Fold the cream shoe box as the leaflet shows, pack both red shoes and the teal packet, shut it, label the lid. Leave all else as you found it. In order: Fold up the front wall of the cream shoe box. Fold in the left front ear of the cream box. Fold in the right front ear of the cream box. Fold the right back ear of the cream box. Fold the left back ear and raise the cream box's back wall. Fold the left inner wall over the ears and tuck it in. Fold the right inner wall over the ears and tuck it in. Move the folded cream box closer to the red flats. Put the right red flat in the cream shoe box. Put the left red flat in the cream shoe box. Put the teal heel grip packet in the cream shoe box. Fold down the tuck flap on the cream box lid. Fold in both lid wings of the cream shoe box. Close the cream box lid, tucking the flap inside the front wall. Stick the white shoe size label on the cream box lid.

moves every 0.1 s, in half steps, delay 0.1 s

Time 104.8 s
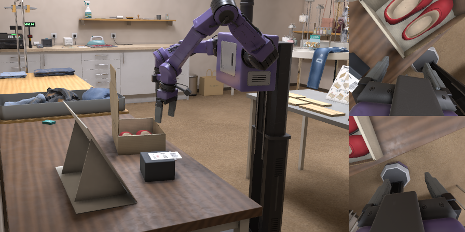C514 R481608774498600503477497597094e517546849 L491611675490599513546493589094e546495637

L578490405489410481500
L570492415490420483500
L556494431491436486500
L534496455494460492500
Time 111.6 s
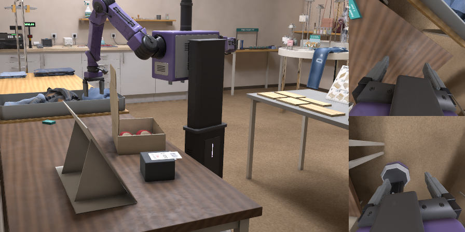C514 R503608900502600503575497566094e586545904 L385612809499600502568499574094e413490765

L352524438503472507500
L352524436503472507500
L353528435503472507500
L357538438503472507500
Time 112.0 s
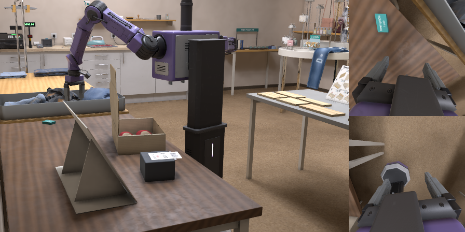C514 R503608900502600503575497566094e586545904 L359617798496600503555500584094e404499758

L364548443503474507500
L386558453503478507500e461588492
L414560464503484505500e470580497
L448544479e483554497
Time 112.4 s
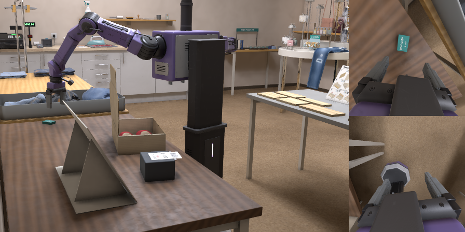C514 R503608900502600503575497566094e586545904 L338625789492600504542500591094e397513755

L476520492502496504500
L494504501
hold
hold
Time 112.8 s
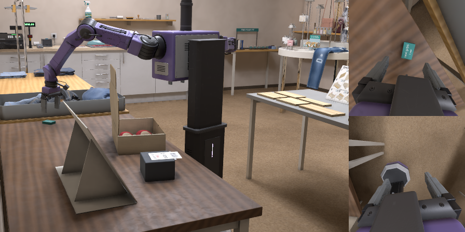C514 R503608900502600503575497566094e586545904 L333629787491599505540499592094e394520754

hold
hold
L498500501
hold
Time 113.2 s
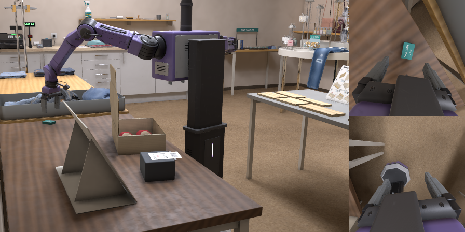C514 R503608900502600503575497566094e586545904 L333629787490599505540500592094e394520755

L499500503
hold
hold
hold
L493514503500502500480
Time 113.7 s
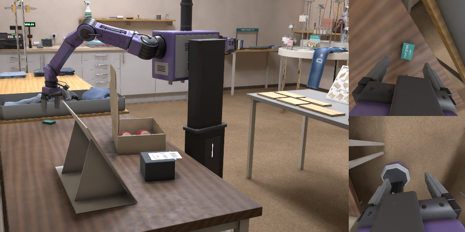C514 R503608900502600503575497566094e586545904 L333629787490599505540500592094e394520755

L485528505498504501500
L478540509498506501500
L476546509498506501500
L484560508
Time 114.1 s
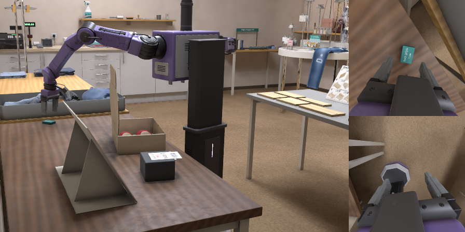C514 R503608900502600503575497566094e586545904 L330634788490599504542500591074e393524757

L493572503500502500500
L498566501
L500548500
L500524500
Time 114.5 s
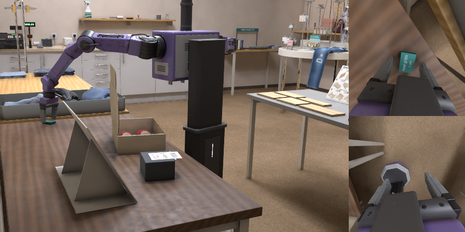C514 R503608900502600503575497566094e586545904 L329645789491600504543501590074e392535761

hold
hold
L502500499500500500464
hold
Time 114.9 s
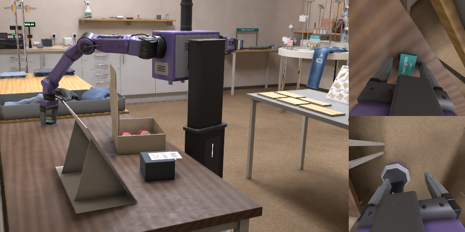C514 R503608900502600503575497566094e586545904 L329647789490599504543501590074e392537762

hold
L500500500
L500498500
L500488500
L500472500
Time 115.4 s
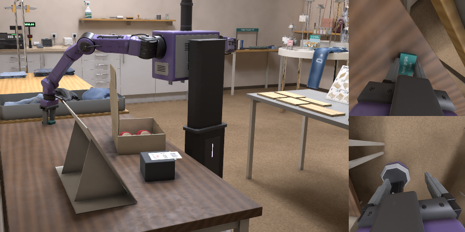C514 R503608900502600503575497566094e586545904 L329647789491599504543501590039e392537762

L498438501
L500406500
L500390500500504500500
L504390500500508500500e516426464
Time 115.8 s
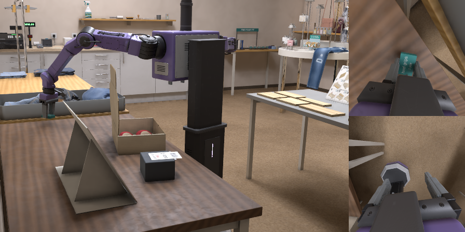C514 R503608900502600503575497566094e586545904 L328636789490599504543500590039e392530760

L521392507500512500500
L544394517499514498500
L577414527499516498500
L607440537499516498500
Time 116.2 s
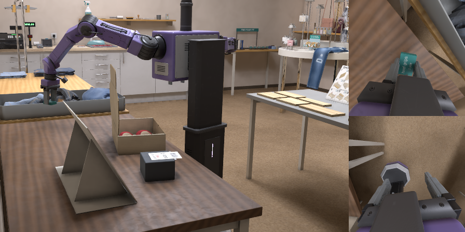C514 R503608900502600503575497566094e586546904 L333618791490599505549500587039e396516754

L627466543499516498500e541420498
L633482547499516498500e542428509
L635490546499516498500e540436518
L636494548499516498500e543440528
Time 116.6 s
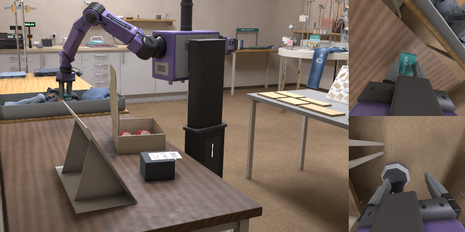C514 R503608900502600503575497566094e585545904 L351612797491599506556500583039e403501752

L636492548500516500500e544444536
L638492547500518500500
L638492547499518498500
L636492548499516498500
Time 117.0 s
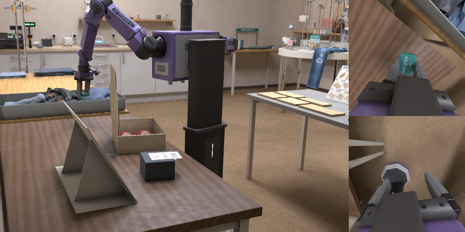C514 R503608900502600503575497566094e585546904 L377610806491599507565501576039e411491758

L636494548499516498500
L633494547501516497500
L619494540501514497500
L596494534501512497500
